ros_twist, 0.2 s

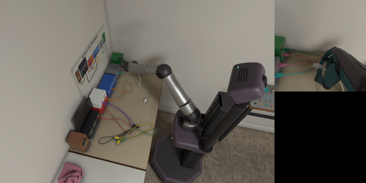R 590 -434 177, 25 -32 -91, -46 -87 18, 5, tips 18 32 106, 18 60 108, 6 45 63, -10 43 56, -22 42 50. Base. Camera 281 649 1220, 15 -61 -78, -97 -23 0

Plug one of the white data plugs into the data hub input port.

twist: {linear: {x: 0.070, y: -0.017, z: -0.202}, angular: {x: 0.39, y: -0.16, z: 0.34}}
gripper: {position: 0.000}
thumb: {thumb_x: 0.000, thumb_y: 0.000, thumb_z: 0.000}
index: {index_x: 0.000, index_y: 0.000, index_z: 0.000}
middle: {middle_x: 0.000, middle_y: 0.000, middle_z: 0.000}
ring: {ring_x: 0.000, ring_y: 0.000, ring_z: 0.000}
little: {little_x: 0.000, little_y: 0.000, little_z: 0.000}
cmd_vel: {linear: {x: 0.000, y: 0.000}, angular: {z: 0.00}}
